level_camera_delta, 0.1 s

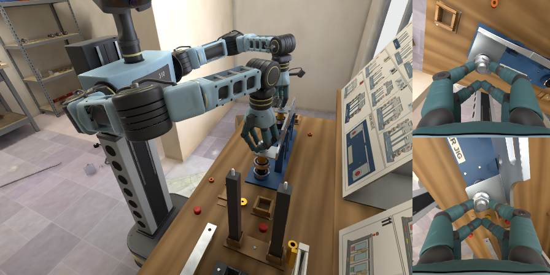R 122 395 532, 0 100 0, 68 0 -73, 19, tips 19 -17 131, 19 18 130, -19 6 127, -19 -6 127. L 254 393 816, 1 100 0, -5 0 -100, 18, tips 18 18 130, 19 -16 130, -19 -6 127, -19 6 127. Base. Camera 543, -5 55 83, 100 10 0

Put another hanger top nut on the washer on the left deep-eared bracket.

R495503510500568500485t500510497i500483494m500494497r500506497 L504502510500568501485t500487496i499522490m500509495r500490495 B500500500
